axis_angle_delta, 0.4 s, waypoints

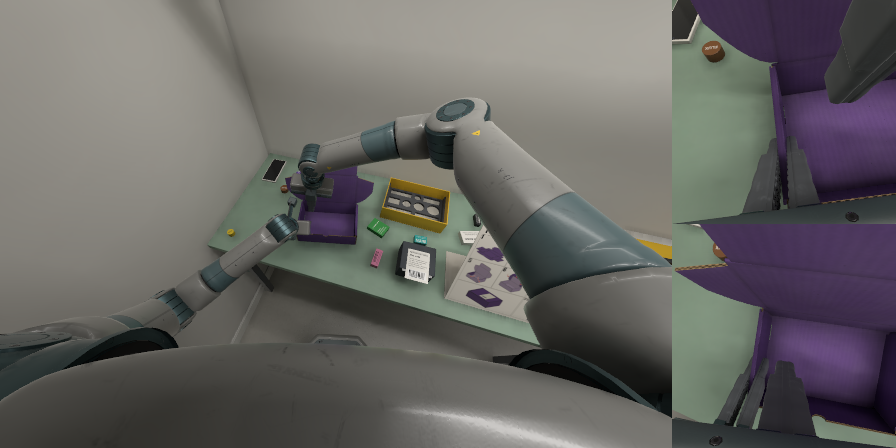R 620 120 136, 13 12 -98, -2 -99 -13, 0. L 601 174 40, 57 -2 -82, -3 -100 0, 8. Base. Head 3 57. Camera 126 5 805, 54 3 -84, 5 -100 0

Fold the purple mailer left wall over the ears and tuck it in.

right position: 1.8 5.4 -4.5; rotation: 0.33 0.94 0.11 7.7
left position: 0.0 0.0 -0.1; rotation: -0.33 0.94 0.08 0.2; gripper: 0.0
base: 0.0 0.0 0.0
